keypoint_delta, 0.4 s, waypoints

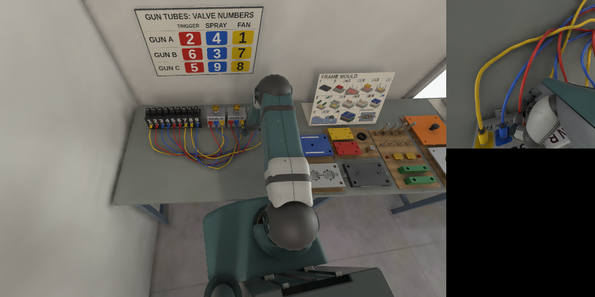R 170 903 692, 44 49 75, -61 78 -15, 2, tips 18 33 106, 19 56 108, 6 43 74. Base. Head -10 59. Camera 948, 0 86 51, 100 0 0

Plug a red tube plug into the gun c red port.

R500501501498503498503496499t502518490i504484489m500500495 B500500500
